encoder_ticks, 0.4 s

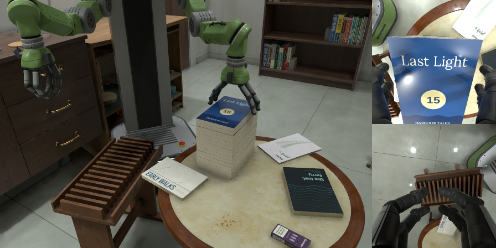R joints 28 -6 73 45 121 147 -46, 478 -409 776, 0 0 -100, -75 67 0, 15, tips 18 -16 146, 18 16 146, -18 15 147, -18 -15 147. L joints 0 19 29 53 45 -125 -97, 595 195 671, 2 -1 -100, 78 63 0, 126, tips 19 83 141, 18 -83 141, -18 -83 141, -18 83 142. Torso joints 560. Base. Camera 1478 -254 1150, -83 26 -49, 31 95 -4
2369,1985,2874,2565,3419,3725,1525,15,18,-16,146,18,16,146,-18,15,147,-18,-15,147,2051,2259,2381,2656,2555,629,942,126,19,83,141,18,-83,141,-18,-83,141,-18,83,142,560,0,0,2048

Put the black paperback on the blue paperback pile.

2369,1984,2875,2565,3419,3725,1525,16,18,-16,146,18,16,147,-18,15,147,-18,-16,147,2053,2181,2497,2696,2645,495,1007,126,19,83,141,18,-83,141,-18,-83,141,-18,84,141,560,0,0,2048
